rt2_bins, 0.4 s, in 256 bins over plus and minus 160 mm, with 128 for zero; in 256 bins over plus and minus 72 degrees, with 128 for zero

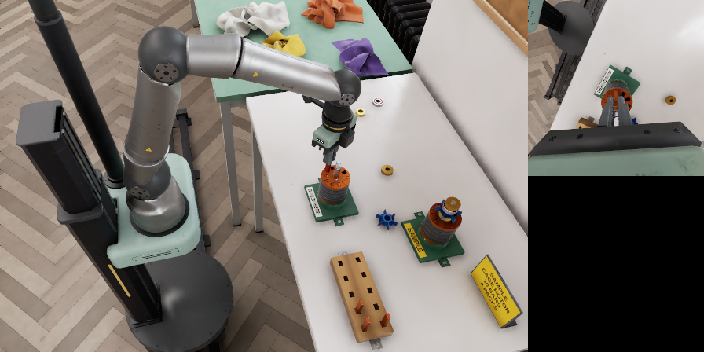R 492 -67 165, 0 0 -100, 82 57 0, 7. Base. Camera 176 -701 976, 14 60 -79, 97 -23 0

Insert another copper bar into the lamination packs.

0 128 128 103 128 128 128 255 128 128 128
